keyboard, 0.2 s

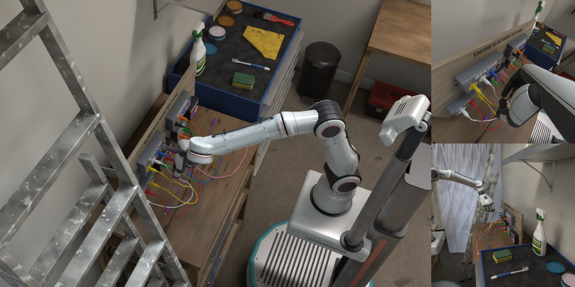R -70 1531 1055, -32 94 -15, 7 18 98, 0, tips 24 53 154, 26 80 157, 9 61 105, -14 57 94, -30 55 84. Base. Camera 1737, 4 79 61, 100 -5 0

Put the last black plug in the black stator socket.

> a1 f9 s32 i4 q9 j2 thumb 0 2 0 index 0 -1 0
